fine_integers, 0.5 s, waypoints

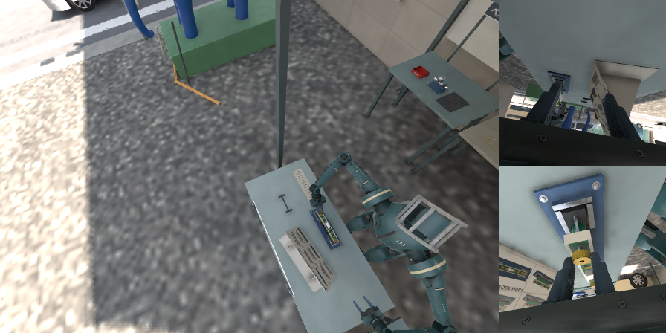R 341 -315 108, -1 62 -79, -100 -1 0, 24. L 419 275 157, 1 -74 -68, 100 0 0, 60. Base. Camera 813 -80 1743, -7 -45 -89, -92 37 -12
34062,-31508,10822,-18493,18259,6382,2379,41868,27549,15715,17287,17328,-7544,5982,0,0,0

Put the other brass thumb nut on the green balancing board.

34062,-31648,10323,-18496,18267,6358,1497,41874,27524,15726,17291,17323,-7540,5982,2,-19,0
